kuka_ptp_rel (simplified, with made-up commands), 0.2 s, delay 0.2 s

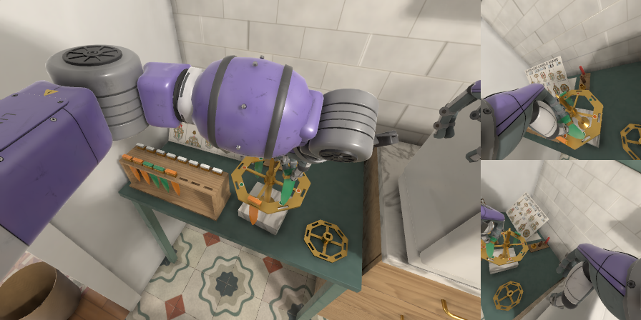R joints 62 68 -19 119 75 -89 23, 439 -300 1172, -1 0 -100, 97 25 -1, 41, tips 15 19 124, 24 75 125, 6 75 125, -10 40 66. L joints 104 9 -94 105 55 -103 116, 448 -52 1051, 1 -1 -100, -92 -39 0, 7, tips 15 -35 125, 23 -57 126, 7 -58 125, -10 -44 56. Torso joints 503. Base. Camera 123 12 1400, 70 10 -71, 14 -99 0

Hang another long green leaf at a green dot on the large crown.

L: PTP_REL {A1 -0.61, A2 0.09, A3 -0.22, A4 0.00, A5 -0.55, A6 0.24, A7 0.74}
L: GRIP(0.0)
